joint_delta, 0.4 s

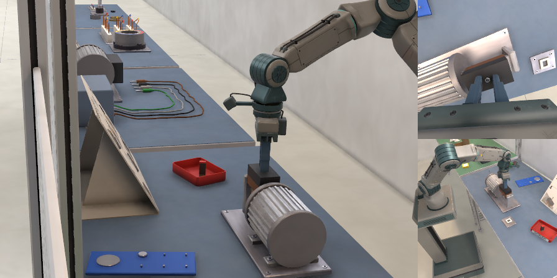R joints 56 46 68 102 -47 66 -147, 554 -90 1013, 0 1 -100, -10 -100 -1, 20. Torso joints 551. Base. Camera 809 1425 1570, -8 -95 -31, -100 7 3

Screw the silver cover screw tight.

R499499499499501500503480 B500500500
